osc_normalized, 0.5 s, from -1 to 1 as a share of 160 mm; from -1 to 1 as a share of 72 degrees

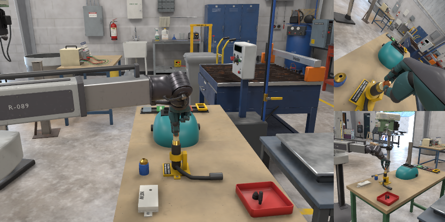R 572 441 161, 2 5 -100, -18 98 5, 11, tips 14 34 121, 23 59 122, 6 62 123, -8 29 65, -17 31 57. Camera 731 -547 553, -18 94 -30, 98 19 -1

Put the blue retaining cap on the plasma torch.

[-0.098, -0.033, 0.123, -0.008, 0.003, -0.001, 0.09, 0.007, -0.097, 0.006, 0.002, 0.107, 0.006, -0.002, 0.098, 0.001, -0.007, 0.010, 0.059, -0.003, 0.007, 0.062]
